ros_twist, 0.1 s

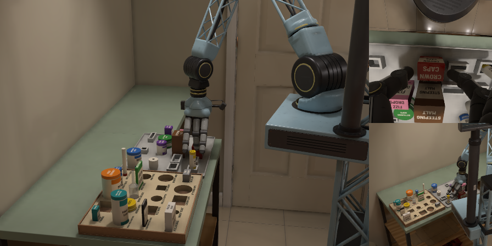R 476 13 70, -1 0 -100, -25 97 0, 65, tips 0 -45 176, 30 125 157, 0 43 178, -30 124 157. Camera -118 1474 717, 38 -86 -34, -91 -40 -1

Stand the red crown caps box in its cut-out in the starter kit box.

twist: {linear: {x: 0.001, y: 0.003, z: -0.028}, angular: {x: 0.00, y: 0.00, z: 0.00}}
gripper: {position: 0.067}
thumb: {thumb_x: 0.000, thumb_y: 0.000, thumb_z: 0.000}
index: {index_x: 0.000, index_y: 0.000, index_z: 0.000}
middle: {middle_x: 0.000, middle_y: 0.000, middle_z: 0.000}
ring: {ring_x: 0.000, ring_y: 0.000, ring_z: 0.000}
